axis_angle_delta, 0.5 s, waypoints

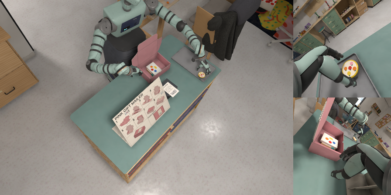R 535 -238 961, -8 9 -99, 29 96 7, 43, tips 13 12 105, 17 67 105, 3 68 105. L 774 253 875, 5 -12 -99, -94 -35 -1, 72, tips 13 3 104, 17 -81 107, 3 -82 105. Base. Camera 1219 -732 2239, -34 31 -89, 60 80 5

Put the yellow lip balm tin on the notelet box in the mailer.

right position: 0.0 0.0 0.0; gripper: 4.3; thumb: 0.0 0.0 0.0; index: 0.0 0.1 0.0; middle: 0.0 0.0 0.0
left position: 0.0 0.0 -2.9; gripper: 7.0; thumb: 0.0 -0.2 0.0; index: 0.0 -0.4 -0.1; middle: 0.0 0.1 0.0
base: 0.0 0.0 0.0
